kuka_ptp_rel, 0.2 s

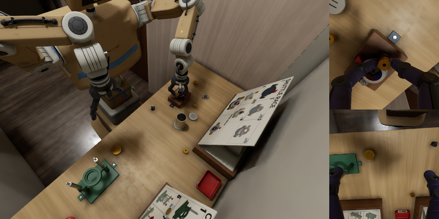R joints 146 15 -116 97 -76 50 75, 368 -176 285, 0 0 -100, 0 100 0, 126, tips 0 -74 146, 0 74 147. L joints 122 16 -129 101 -56 22 -142, 409 194 84, 0 0 -100, -69 -73 0, 20, tips 0 18 146, 0 -19 146. Torso joints 441. Base. Camera 744 -291 832, -35 40 -85, 69 72 6

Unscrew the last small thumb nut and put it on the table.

L: GRIP(2.8)
L: SET_thumb({thumb_x 0.0, thumb_y -3.0, thumb_z -0.6})
L: SET_index({index_x 0.0, index_y 3.4, index_z 0.0})
